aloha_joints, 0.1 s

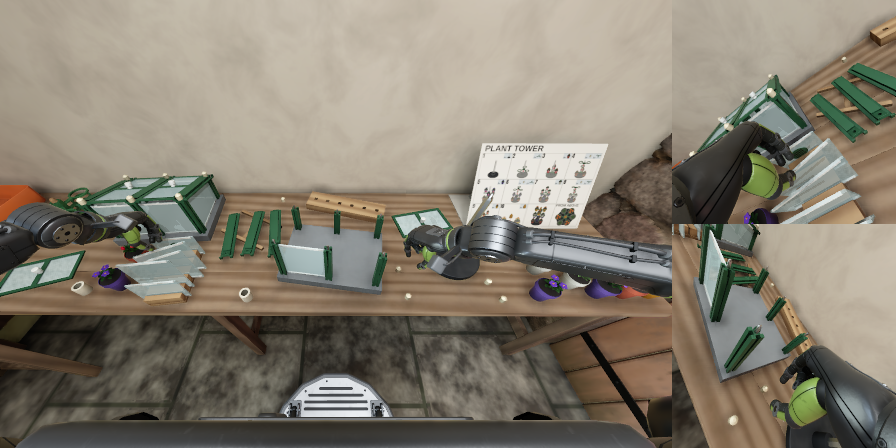R joints 86 68 -107 125 49 -44 46, 420 -207 144, 1 0 -100, 87 49 1, 15, tips 15 25 124, 15 67 126, 6 44 74, -10 40 66, -21 39 59. L joints 84 88 -99 99 70 -40 28, 459 496 162, 0 0 -100, -99 -11 0, 12, tips 15 -33 124, 24 -61 125, 6 -60 126, -10 -40 66, -21 -40 59. Torso joints 444. Base. Head 0 49. Camera 100 1 650, 66 0 -75, 0 -100 0
[1.458, 1.533, -1.728, 1.730, 1.227, -0.703, 0.483, 0.13, 0.015, -0.033, 0.124, 0.024, -0.061, 0.125, 0.006, -0.060, 0.126, -0.010, -0.040, 0.066, -0.021, -0.040, 0.059, 1.496, 1.179, -1.876, 2.189, 0.854, -0.762, 0.794, 0.16, 0.015, 0.025, 0.124, 0.015, 0.067, 0.126, 0.006, 0.044, 0.074, -0.010, 0.040, 0.066, -0.021, 0.039, 0.059, 0.444, 0.000, 0.000, 0.000, -0.001, 0.851]

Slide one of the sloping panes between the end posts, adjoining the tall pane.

[1.447, 1.525, -1.734, 1.722, 1.219, -0.688, 0.491, 0.13, 0.015, -0.032, 0.124, 0.024, -0.061, 0.125, 0.006, -0.060, 0.126, -0.010, -0.040, 0.066, -0.021, -0.040, 0.060, 1.496, 1.179, -1.876, 2.188, 0.854, -0.762, 0.794, 0.15, 0.015, 0.026, 0.125, 0.015, 0.068, 0.126, 0.006, 0.043, 0.074, -0.010, 0.040, 0.066, -0.021, 0.039, 0.060, 0.444, 0.000, 0.000, 0.000, 0.000, 0.851]
